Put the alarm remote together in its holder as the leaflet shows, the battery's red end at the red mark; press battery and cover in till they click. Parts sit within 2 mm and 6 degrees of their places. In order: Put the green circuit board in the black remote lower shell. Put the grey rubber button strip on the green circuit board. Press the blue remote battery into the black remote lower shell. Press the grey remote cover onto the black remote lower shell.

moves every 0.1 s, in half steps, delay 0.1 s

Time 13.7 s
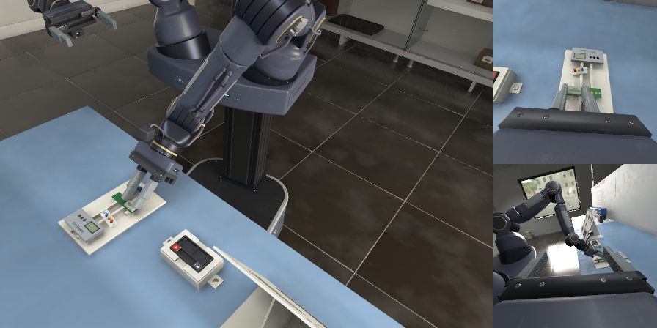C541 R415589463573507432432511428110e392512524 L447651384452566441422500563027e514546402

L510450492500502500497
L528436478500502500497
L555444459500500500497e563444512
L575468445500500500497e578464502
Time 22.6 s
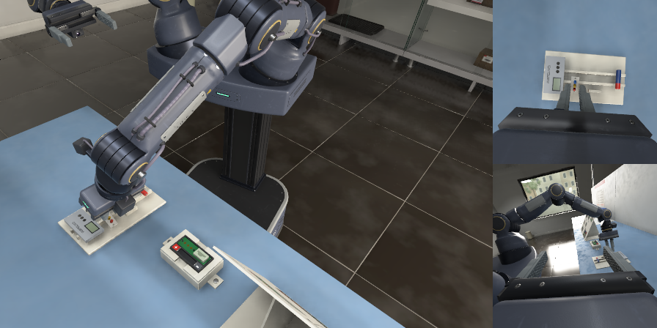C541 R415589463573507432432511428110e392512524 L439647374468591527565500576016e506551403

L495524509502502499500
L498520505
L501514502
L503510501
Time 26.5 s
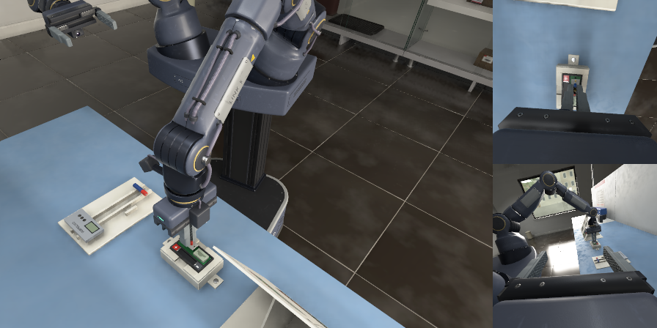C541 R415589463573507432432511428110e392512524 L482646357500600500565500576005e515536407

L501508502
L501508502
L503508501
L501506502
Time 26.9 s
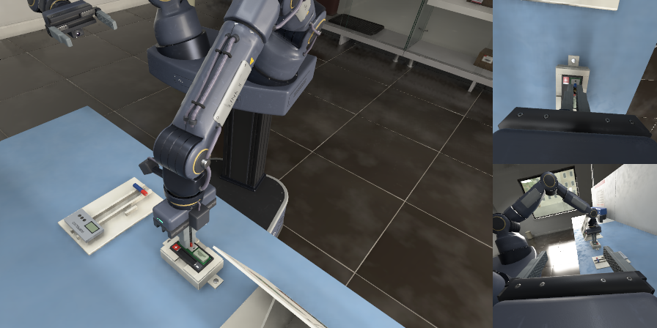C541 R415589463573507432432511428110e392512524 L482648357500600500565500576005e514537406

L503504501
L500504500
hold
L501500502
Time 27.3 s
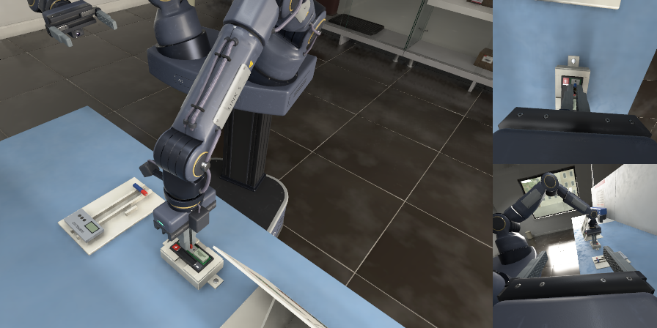C541 R415589463573507432432511428110e392512524 L482649357500600500565500576005e514538406

hold
hold
hold
L503500501500500500508
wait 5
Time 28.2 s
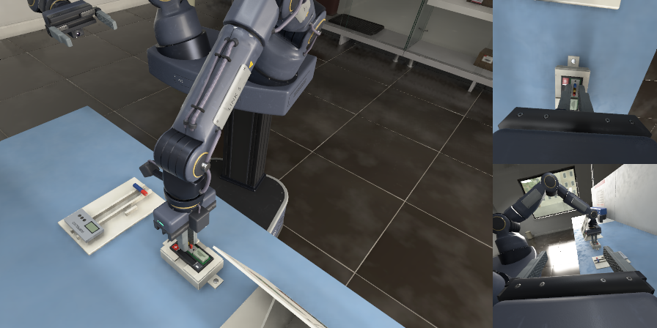C541 R415589463573507432432511428110e392512524 L482649357500600500565500576013e514538406

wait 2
L501482502
L500464504498504501500
L488450518498520501500
L473450536500540500540
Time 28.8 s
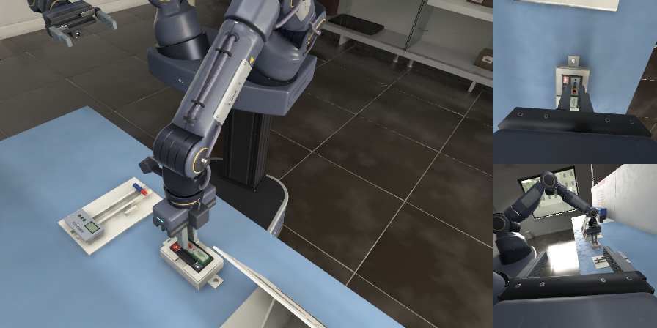C541 R415589463573507432432511428110e392512524 L482645357500600500565500576013e515535407

L459466555500560500540
L450488565500572500540
L446500571500578500540
L445502573500578500529
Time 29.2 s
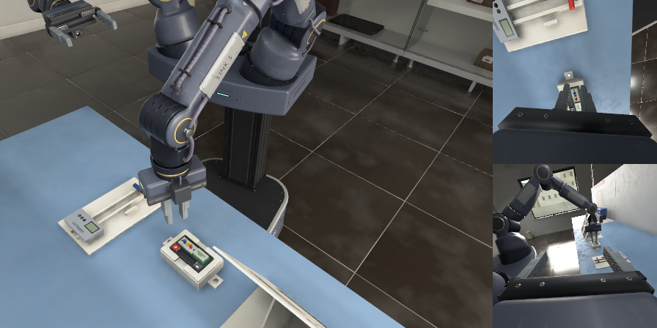C541 R415589463573507432432511428110e392512524 L474639367500600500589501545027e514528411

L445500573500580500500
L445500573500580500500
L447502572502578499500
L447504572500578500500e480508504
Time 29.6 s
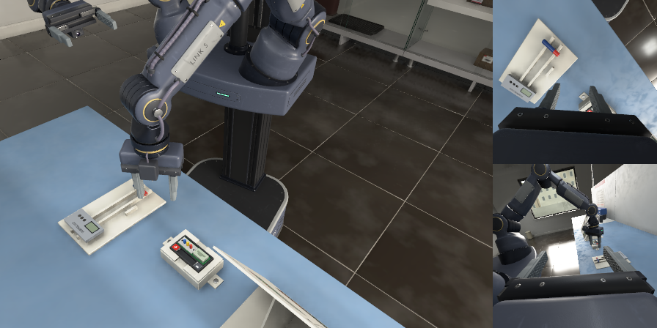C541 R415589463573507432432511428110e392512524 L463639381500600499600500491056e510527414

L452510564500570500500
L459518555500560500500
L472524539500542500500
L486524520500522500500
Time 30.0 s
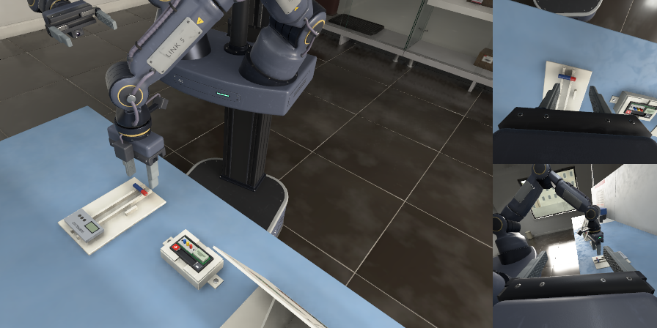C541 R415589463573507432432511428110e392512524 L451642396500600500580500440056e504530415

L497518508501508502500
L499510503501502502500
L503504501
hold
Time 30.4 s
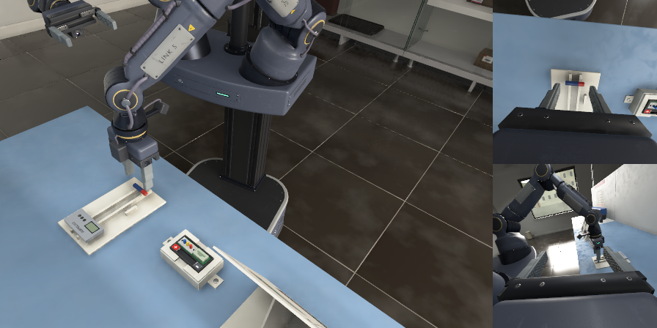C541 R415589463573507432432511428110e392512524 L450646397500600500576500435056e503532415

hold
hold
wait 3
L503512501
L503522501
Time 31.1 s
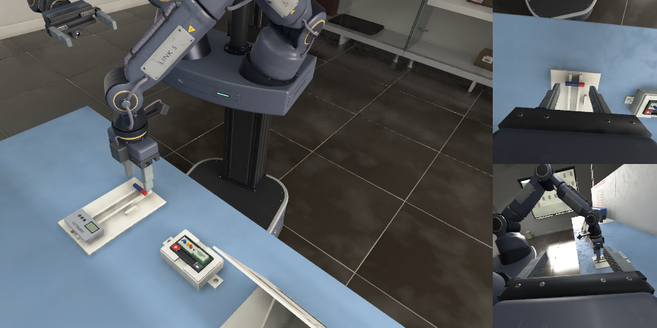C541 R415589463573507432432511428110e392512524 L450646397500600500576500435056e503532414

L503526501
L503522501
L503516501500498500500
L502508499
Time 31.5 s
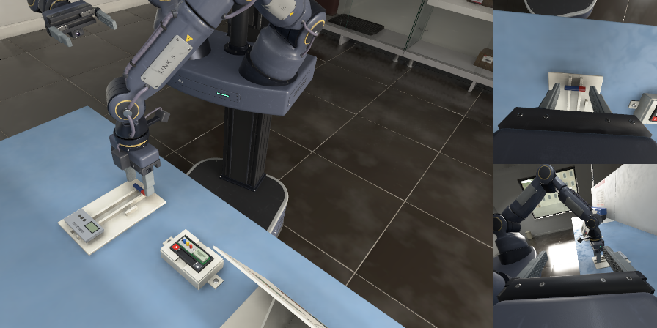C541 R415589463573507432432511428110e392512524 L450652398500600500576500435056e501535413

L502502499
hold
L503500501500500500482
hold
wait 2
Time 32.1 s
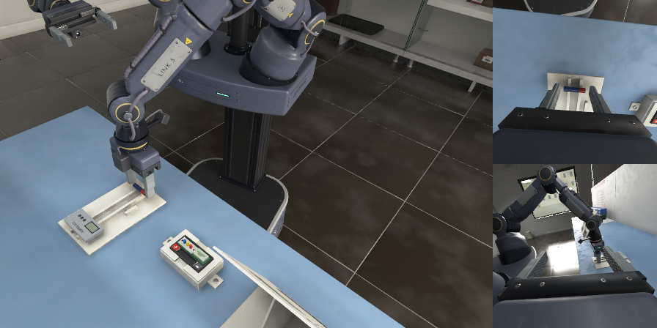C541 R415589463573507432432511428110e392512524 L450652397500600500576500436056e501535413

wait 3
L503498501500500500492
hold
hold
L503480501
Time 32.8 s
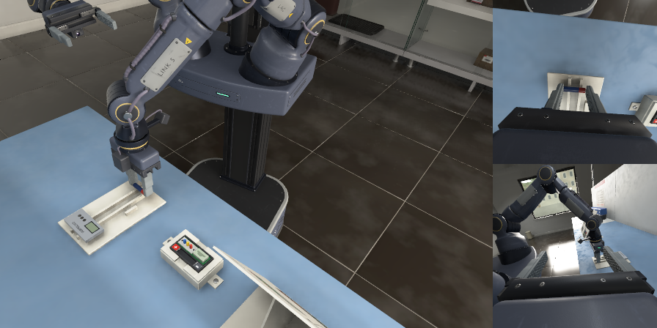C541 R415589463573507432432511428110e392512524 L450652397500600500576500435043e501535413

L504460499498496501500
L508444488498478501500
L519442477500454500500
L527456464502430499500
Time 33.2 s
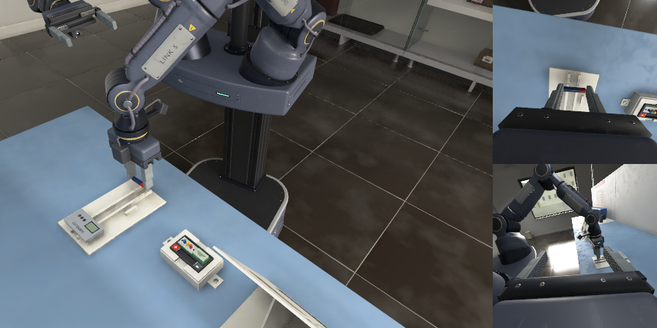C541 R415589463573507432432511428110e392512524 L451644396500600499583500444043e503531415

L531480458502418499500
L533494453500414500500
L533496453498412501500
L534498455498412501500e505500496
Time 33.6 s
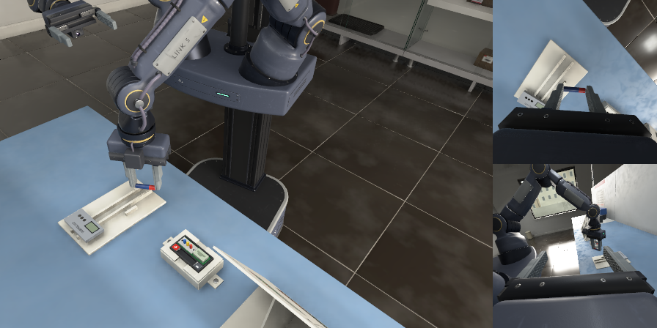C541 R415589463573507432432511428110e392512524 L458640386500600500600500507043e505527417

L534498455500412500500
L535498452500410500500
L534498455500412500500
L534496455498412501500
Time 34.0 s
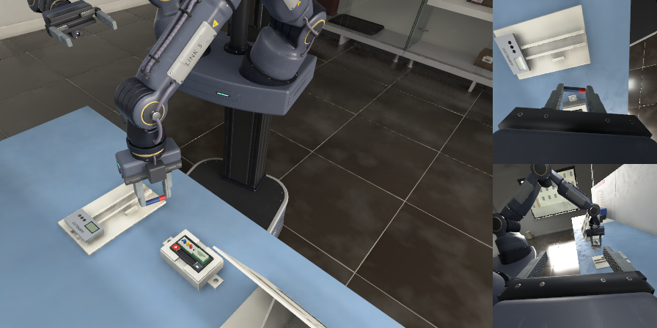C541 R415589463573507432432511428110e392512524 L464640376500600500576500565043e506527416

L534496455498412501500
L534496455500412500500
L533498453500410500500
L533498453500410500500
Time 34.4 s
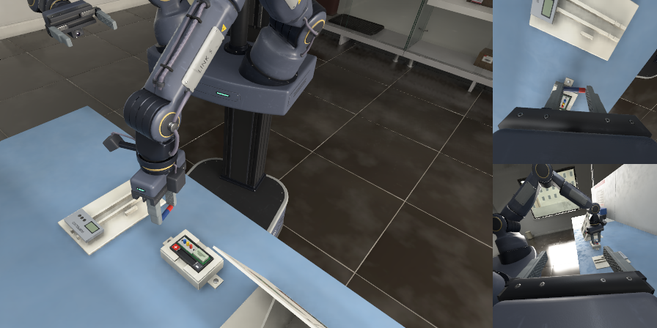C541 R415589463573507432432511428110e392512524 L470639367500600500530500595043e505528416

L532498455498412501500
L534496455498410501500
L534498455498412501500
L532506455500418500500
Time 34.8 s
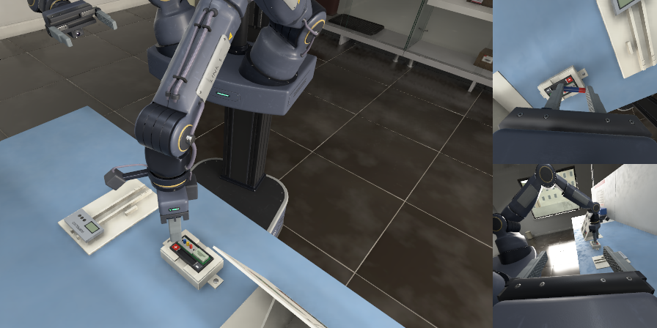C541 R415589463573507432432511428110e392512524 L477639358500600500467500594043e503531414

L530512460500424500500
L521520472500444500500e502530482
L515522483498464501500e502524484
L508520493498484501500
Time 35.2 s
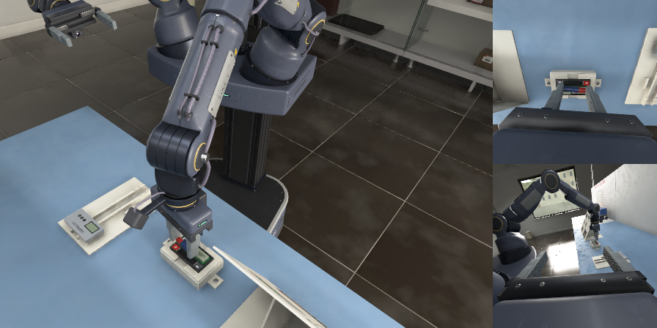C541 R415589463573507432432511428110e392512524 L482643350500600500426500567043e502538411

L503512497
L502506499500500500500
hold
hold
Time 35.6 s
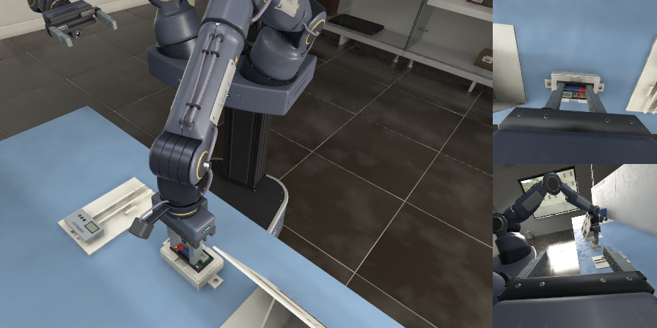C541 R415589463573507432432511428110e392512524 L482645350500600500424500565043e502539410

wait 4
L501504504
L502508506500498500500
L502512506
L501512502
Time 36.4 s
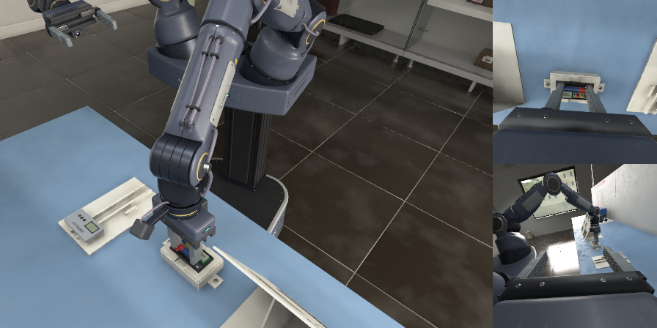C541 R415589463573507432432511428110e392512524 L482646350500600500424500565043e502540410

L501514502
L500514500
L503514501501500502500
L503516501
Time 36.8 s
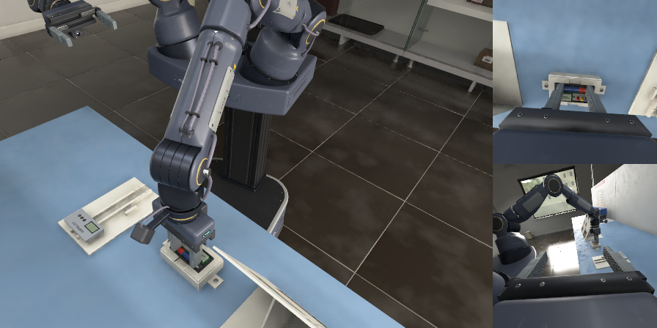C541 R415589463573507432432511428110e392512524 L482648350500600500424500565043e501541409

L503514501
hold
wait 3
L501504502
L501500502
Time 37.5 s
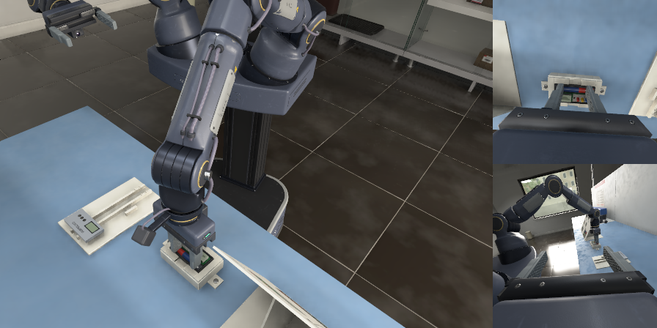C541 R415589463573507432432511428110e392512524 L482649350500600500424500565043e502542409

L501496502
L503494501
hold
hold
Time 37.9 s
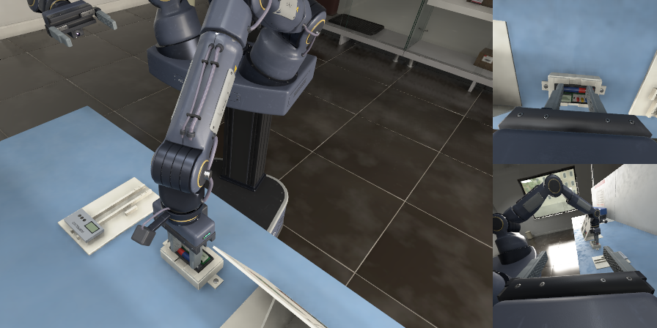C541 R415589463573507432432511428110e392512524 L482649350500600500424500565043e502542409

hold
L501498502
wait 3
L503500501
L503504501500500500510
L503504501500500500506
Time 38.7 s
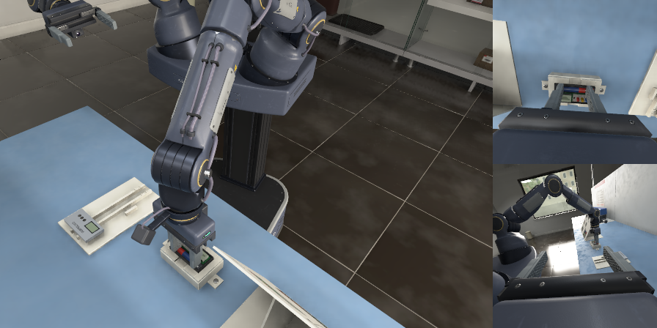C541 R415589463573507432432511428110e392512524 L482649350500600500424500565043e502542409

L501500502
hold
hold
hold
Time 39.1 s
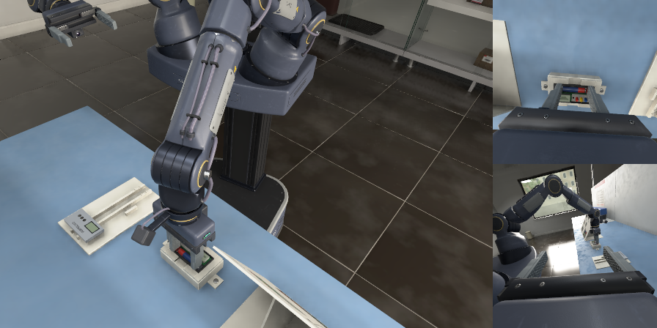C541 R415589463573507432432511428110e392512524 L482649350500600500424500565049e502542409

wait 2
L503482501
L499466503499502503500
L480450508492506514500
L457450517487510527540
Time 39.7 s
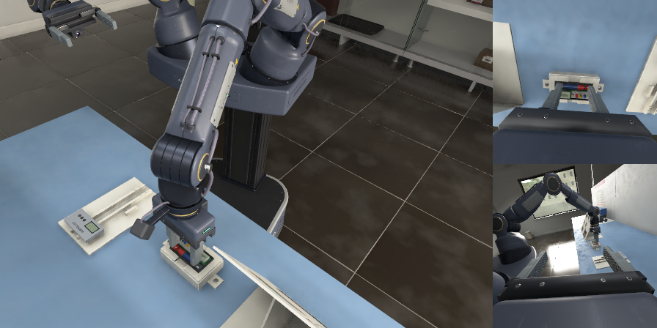C541 R415589463573507432432511428110e392512524 L481645350498600499424499565049e502540410

L428464526477514541540
L411486535470516548540
L403498538464514551540
L401498539459508548539
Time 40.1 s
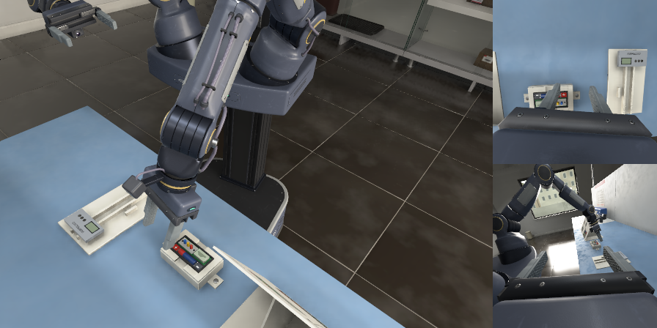C541 R415589463573507432432511428110e392512524 L463639357465592481434490575071e513528412

L401498539458502542500
L403496538459498538500
L405496537461490532500e513560461
L411496535464482529500
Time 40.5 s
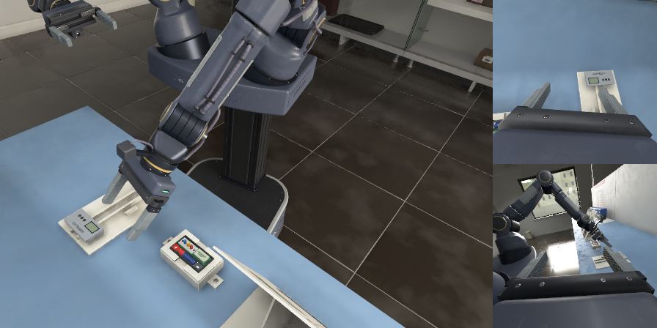C541 R415589463573507432432511428110e392512524 L443639364444571456435495576095e521535405

L416506537470480522500
L431518533476478516500
L457524521486482508500
L478524511493490505500
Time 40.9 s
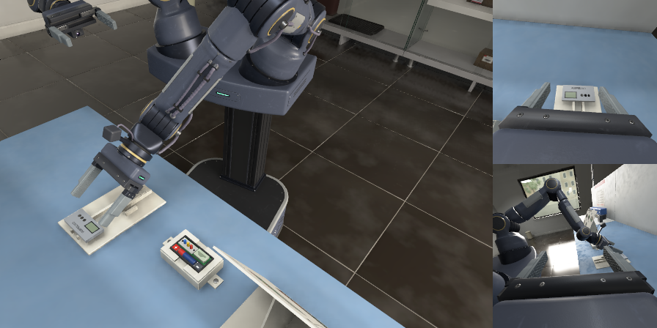C541 R415589463573507432432511428110e392512524 L429642371445555438425500566095e508546404

L494518502496496501500
L501512502
hold
hold
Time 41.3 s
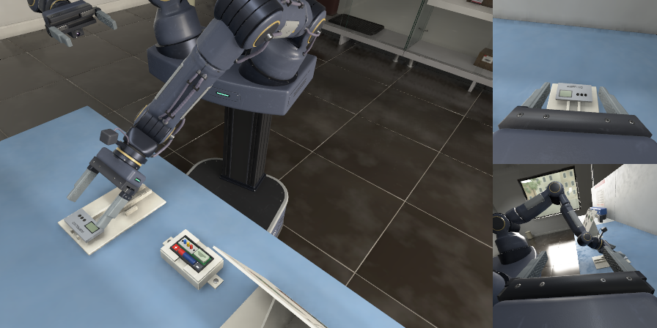C541 R415589463573507432432511428110e392512524 L428645371446554436424500565095e506550404

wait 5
L494508491
L487518484
L487526484
L493522492
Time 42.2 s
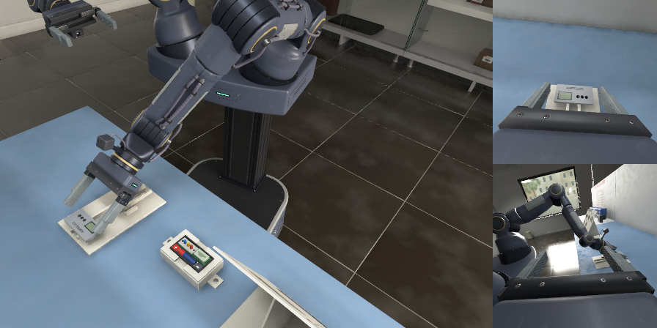C541 R415589463573507432432511428110e392512524 L426647369446554436424500565095e505552404

L499516498
L502510499501498502500
L502504499
hold
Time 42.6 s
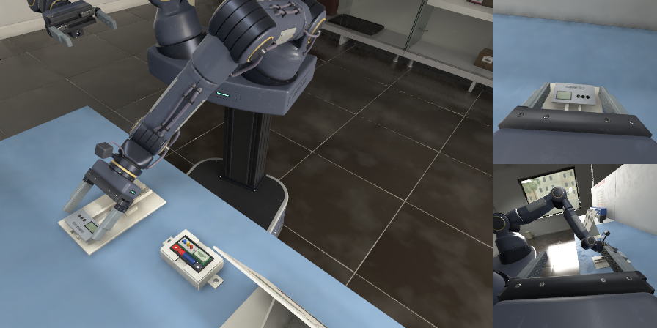C541 R415589463573507432432511428110e392512524 L425651368446554436423500564095e504556403

hold
L503498501500500500475
hold
hold
hold
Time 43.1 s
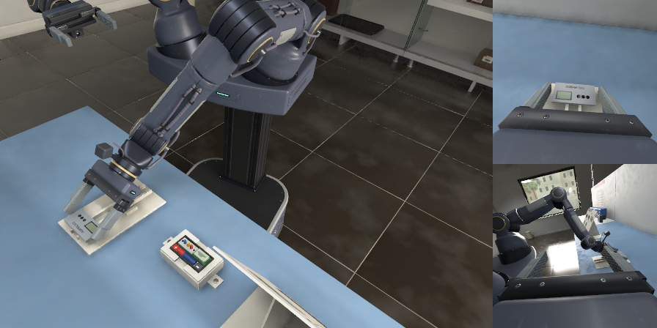C541 R415589463573507432432511428110e392512524 L425651368446554436423500564084e503556403

hold
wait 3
L503480501
L504458500e504462509
L519434499e521440509
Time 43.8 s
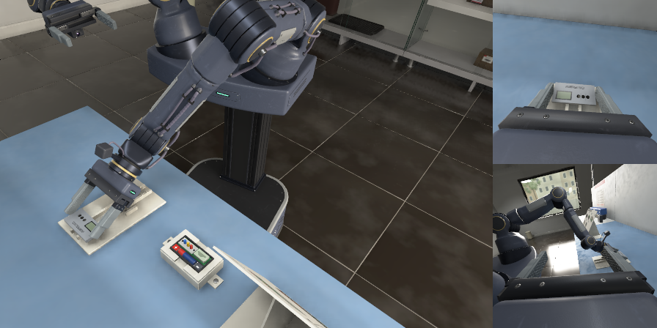C541 R415589463573507432432511428110e392512524 L425650368446554436423500564081e504555403

L542428497e540430508
L575444490
L601476489
L616494485
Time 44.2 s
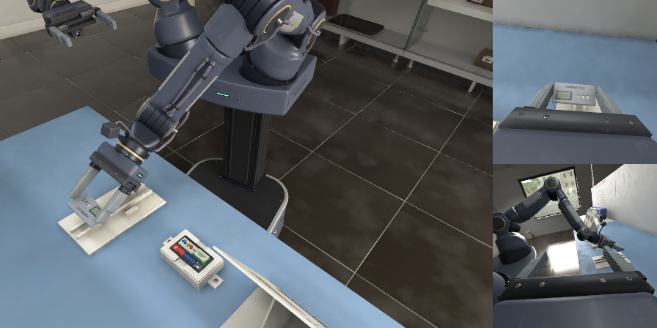C541 R415589463573507432432511428110e392512524 L433637367446554436423500564081e511543404

L617496486
L615496487e595486491
L615496487e594486498
L615498485e598488503
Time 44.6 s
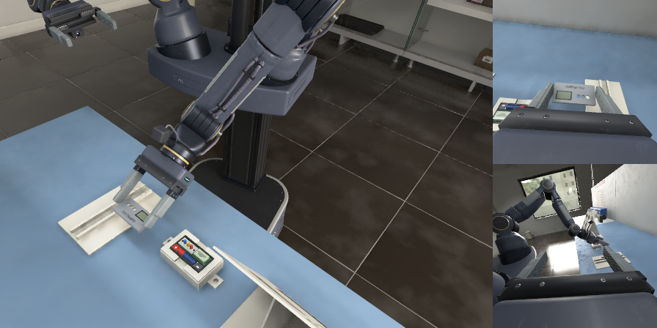C541 R415589463573507432432511428110e392512524 L457636364446554436423500564081e532539401

L615498485e601492510
L609502487e595498512
L603508488e587506513
L572518491
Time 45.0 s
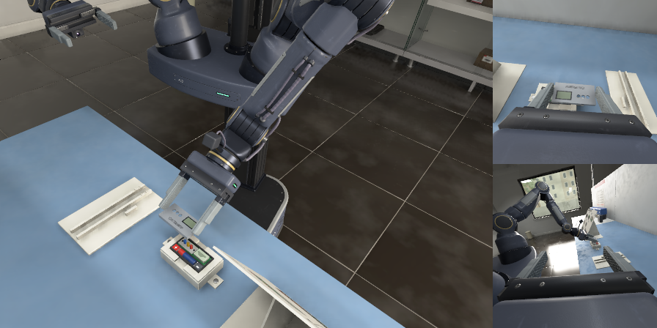C541 R415589463573507432432511428110e392512524 L483636361446554436423500564081e556538404

L542526497
L517524500
L506514500
L502506499
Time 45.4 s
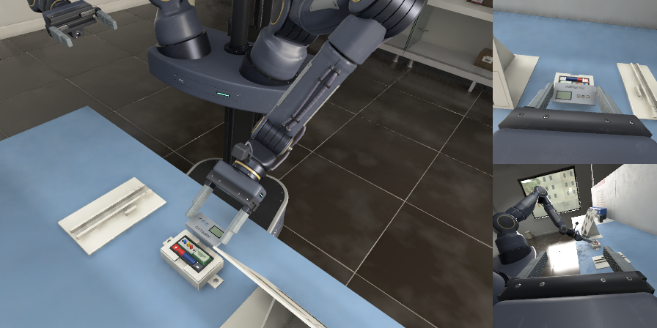C541 R415589463573507432432511428110e392512524 L490641360446554436423499564081e561542403

hold
hold
L501498502
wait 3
L493498494
L485500484
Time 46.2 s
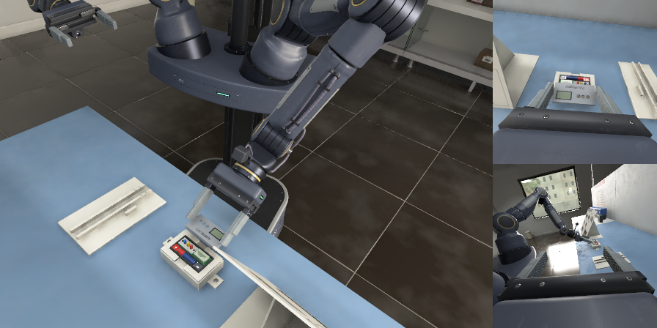C541 R415589463573507432432511428110e392512524 L490642360446554436423500564081e561542403

L477502475
L473502470
L476504471
L480506478
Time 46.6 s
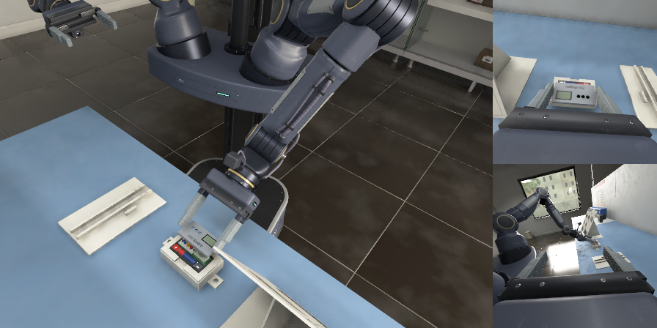C541 R415589463573507432432511428110e392512524 L485642354446554436423500564081e557544401

L489510487
L495510493
L500510500
L501508502e494508496
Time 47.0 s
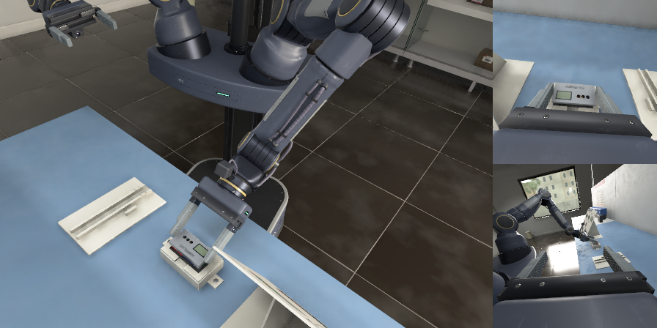C541 R415589463573507432432511428110e392512524 L483644351446554436423500564081e556546400

L501508502e497504497
L500508500e499510496
L503514501500502500500e500514496
L501518502
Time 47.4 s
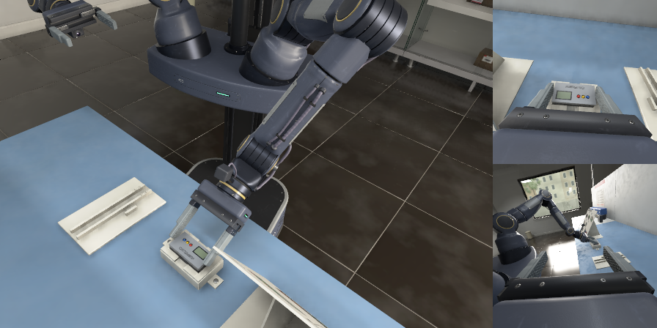C541 R415589463573507432432511428110e392512524 L483646351446554436423500564081e555548399

L503522503
L503526503
L501526502
hold
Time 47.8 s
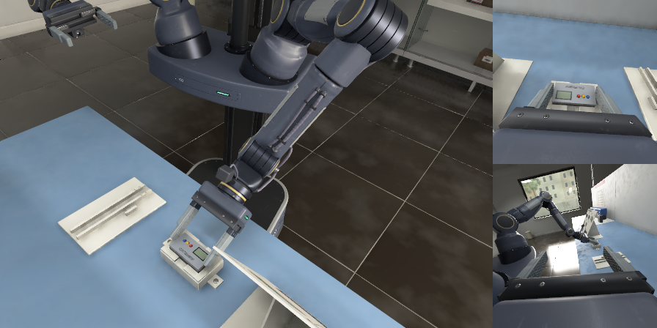C541 R415589463573507432432511428110e392512523 L483647351444552435424500565081e556550398

hold
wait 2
L503512501504500499500
L503502501502500499500
L501498502
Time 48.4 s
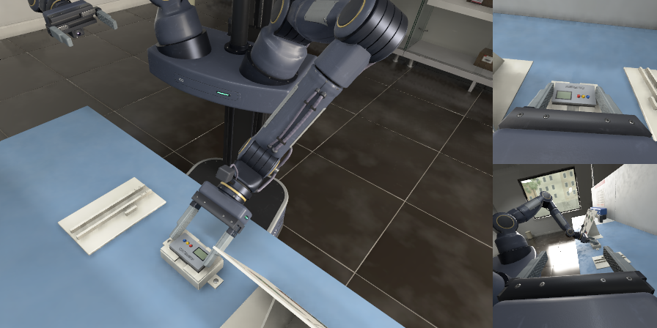C541 R415589463573507432432511428110e392512524 L483647351444551435424500565081e556550398

L501494502500500500500
hold
hold
hold
